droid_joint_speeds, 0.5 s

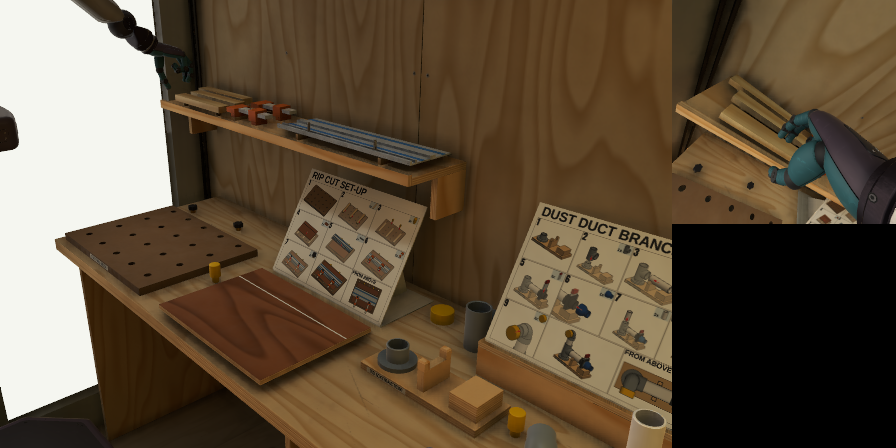R joints -23 33 -18 99 4 -1 9, 662 90 466, 23 0 -97, 97 -1 23, 47, tips 15 15 124, 24 77 125, 6 78 125, -10 40 66, -21 39 60. Torso joints 964. Base. Camera -320 -1731 811, 62 70 -37, 75 -66 -1

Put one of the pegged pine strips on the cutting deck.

[0.20, 0.25, 0.16, -0.39, -0.02, 0.19, -0.04, 0.53, 0.000, 0.000, 0.000, 0.000, 0.001, 0.000, 0.001, -0.002, 0.000, 0.000, -0.002, 0.000, 0.000, 0.000, -0.002, 0.000, 0.000, 0.000, 0.000]
